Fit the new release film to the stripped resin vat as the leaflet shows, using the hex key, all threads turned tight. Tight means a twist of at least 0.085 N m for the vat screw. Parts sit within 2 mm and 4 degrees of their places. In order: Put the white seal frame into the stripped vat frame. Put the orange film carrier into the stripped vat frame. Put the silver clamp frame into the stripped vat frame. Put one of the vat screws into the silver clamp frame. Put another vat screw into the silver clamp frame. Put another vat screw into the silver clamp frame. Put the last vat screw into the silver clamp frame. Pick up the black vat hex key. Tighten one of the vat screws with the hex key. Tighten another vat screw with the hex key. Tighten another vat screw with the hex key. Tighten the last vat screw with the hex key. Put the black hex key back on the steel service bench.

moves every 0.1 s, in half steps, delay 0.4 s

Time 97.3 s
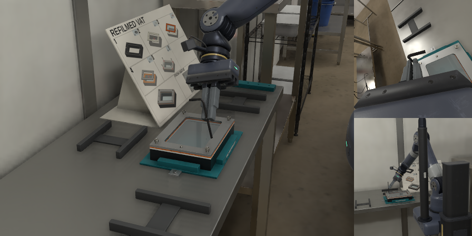C524 R521601473488576436406511531005e591499507

R502502501501496504500
hold
R502498501
hold
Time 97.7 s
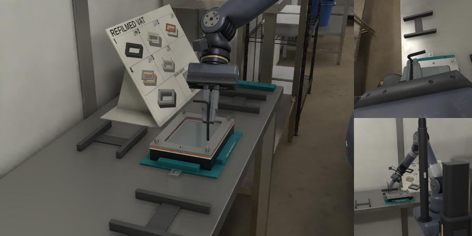C524 R521603472487577437402501521005e591500506

hold
R503504505
R504508508500502500500
R506510506
R504508506
R503506503
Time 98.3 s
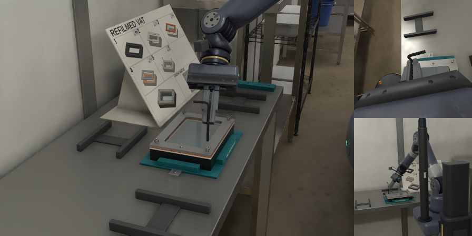C524 R521604473487577438402500520005e590500507

R503502503
R504500501
hold
hold
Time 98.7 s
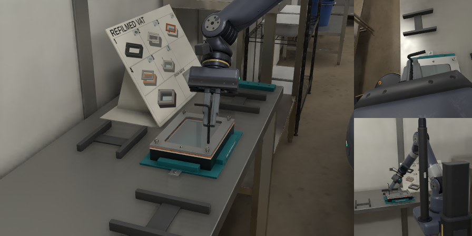C524 R521606474487577438402500521005e590500507

R502500501
R501502498
R501502496
R501500496
R501500498
R499502497
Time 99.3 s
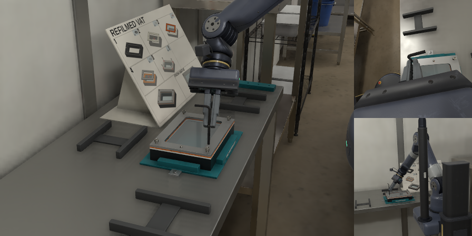C524 R522607474487577438402500521005e589501507

hold
R501500498
R502500501
R502502501
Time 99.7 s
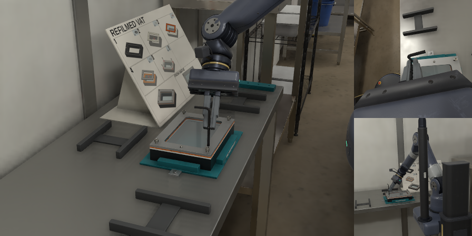C524 R521607473487577438402500521005e589501507

R501504503
hold
R503502503
hold
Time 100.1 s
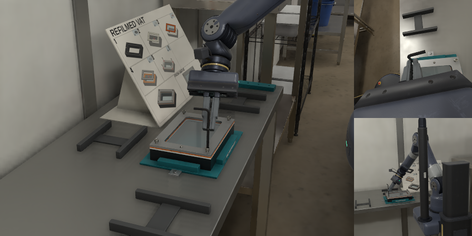C524 R521608472487577438402500521005e588501506

hold
hold
R502500501
R502502501
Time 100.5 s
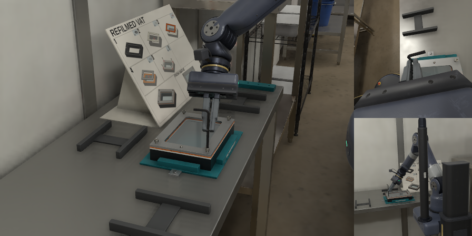C524 R521608472487577437402500521005e588502506

hold
hold
R502500501500500500519
hold
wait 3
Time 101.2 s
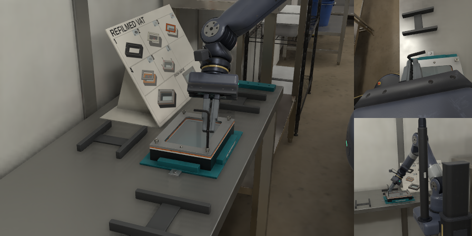C524 R521609472487577437402500521006e588502506

hold
R504492508
R506480519
R507460523
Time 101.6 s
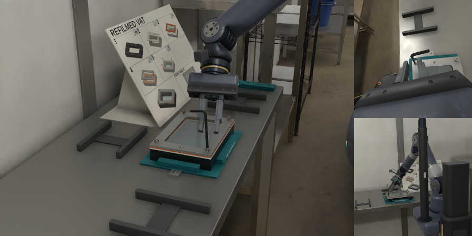C524 R521609472487577438402500521024e588502506

R506434519
R505428510506488502500
R500438500513468506500
R499464491519444513500
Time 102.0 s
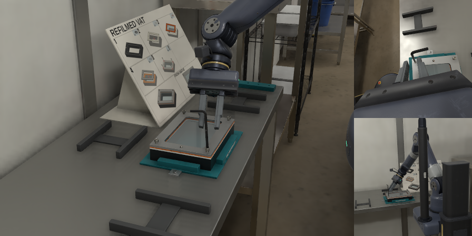C524 R522603476487577437402500521024e591500508

R499486489527422519500
R499500491531412521500
R496502492533410521500
R496504494533410521500
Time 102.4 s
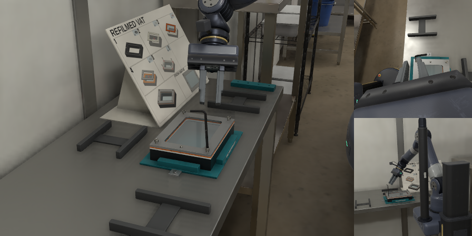C524 R521592475500583445401492489024e595497506

R496502494533408521500
R493502496529416520500
R491500495524432516500
R493500496517452512500
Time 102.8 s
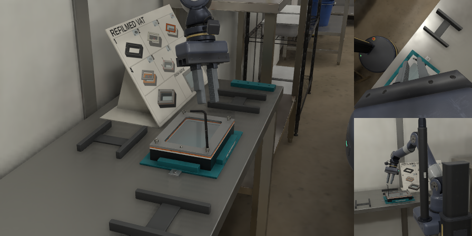C524 R520592474514594469427489433024e589501499

R497498497512470508500
R500498500506484506500
R502498501
R502500501500500500500
